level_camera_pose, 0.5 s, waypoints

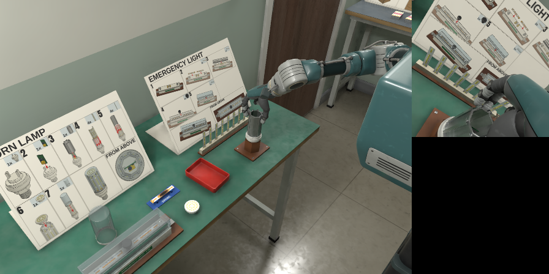R 167 721 940, 0 100 -2, -71 2 70, 50, tips 15 14 124, 24 79 125, 6 79 125, -10 41 61, -21 39 56. Base. Camera 874, 0 66 76, 100 0 0
R542680485500600498429502570050t500500500i500500500m500500500r500500500l500500500 B500500500

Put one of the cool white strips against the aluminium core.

R542669485500600498429501570050t500501500r500499504l500500504
